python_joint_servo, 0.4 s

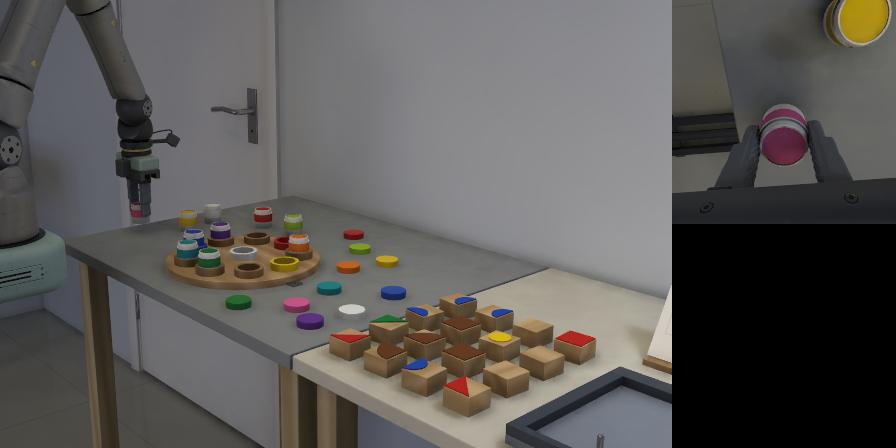R joints -25 28 0 123 0 29 25, 418 178 52, 0 0 -100, 0 -100 0, 39. Torso joints 526. Camera -478 -1511 522, 63 73 -26, 75 -66 0
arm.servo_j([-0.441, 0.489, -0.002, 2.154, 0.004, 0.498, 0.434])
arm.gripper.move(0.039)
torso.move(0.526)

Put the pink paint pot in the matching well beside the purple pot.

arm.servo_j([-0.335, 0.370, -0.011, 2.128, 0.007, 0.645, 0.316])
arm.gripper.move(0.029)
